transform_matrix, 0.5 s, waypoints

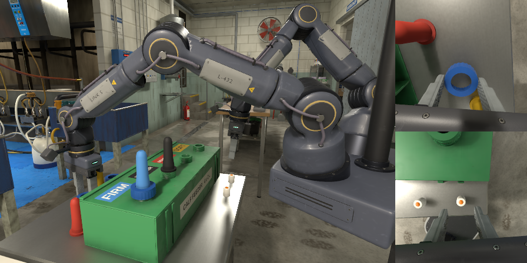R 346 148 112, 10 7 -99, 62 -79 0, 42. L 469 606 50, 0 0 -100, 95 32 0, 53. Base. Camera -215 736 382, 77 -59 -23, -61 -79 0
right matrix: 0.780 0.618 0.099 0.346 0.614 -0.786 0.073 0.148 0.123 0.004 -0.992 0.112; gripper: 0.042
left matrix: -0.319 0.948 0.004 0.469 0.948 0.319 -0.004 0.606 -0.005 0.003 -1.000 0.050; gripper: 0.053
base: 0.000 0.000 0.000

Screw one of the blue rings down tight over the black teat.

right matrix: 0.781 0.617 0.099 0.346 0.613 -0.787 0.073 0.148 0.123 0.004 -0.992 0.112
left matrix: -0.693 0.721 -0.002 0.434 0.721 0.693 -0.005 0.567 -0.002 -0.005 -1.000 0.178; gripper: 0.044
